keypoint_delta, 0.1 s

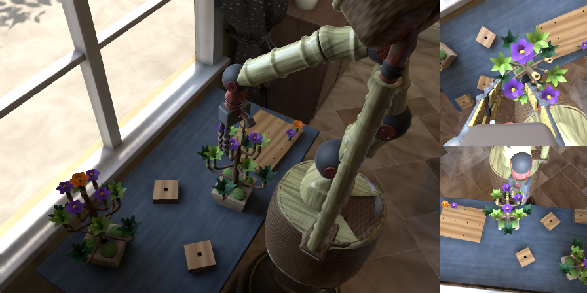R 68 986 884, 1 100 0, 81 -1 59, 57. Base. Camera 1390, 2 75 66, 100 -3 0

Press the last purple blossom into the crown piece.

R500500499496499498504499504 B500500500
